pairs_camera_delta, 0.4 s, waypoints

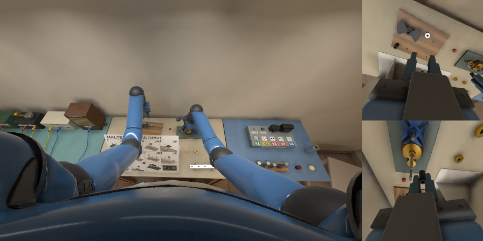R 25 69 943, -29 57 77, 32 81 -49, 15. L -244 -28 914, 0 55 84, 99 -11 8, 29. Base. Camera 941, 0 -52 -86

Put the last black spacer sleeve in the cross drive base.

R: position x=-3 y=-1 z=+3 rotation rx=-0.3 ry=+0.2 rz=-0.2 grip=-14 | L: position x=-3 y=-1 z=+4 rotation rx=-0.1 ry=+0.6 rz=+0.2 | base forward=+2 left=+2 turn_left=+0.2
